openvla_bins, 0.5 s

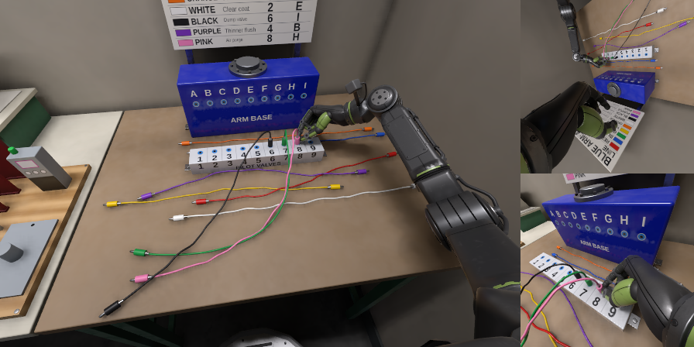R 118 -106 676, -63 69 35, -39 -67 63, 0, tips 13 42 122, 16 54 124, 7 44 70, -10 42 61, -21 40 55. L -247 -361 345, -12 -20 97, -80 -56 -22, 14, tips 15 -26 125, 15 -67 125, 6 -44 75, -10 -40 66, -21 -39 59. Base. Head -8 49. Camera 504, 0 -66 -75

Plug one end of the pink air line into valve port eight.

128 128 128 128 128 128 51 129 113 130 127 140 129 128 127 131 128 127 129 128 128 129 128 128 128 128 128 128 38 128 128 128 128 128 128 128 128 128 128 128 128 128 128 128 128 128 128 128 128
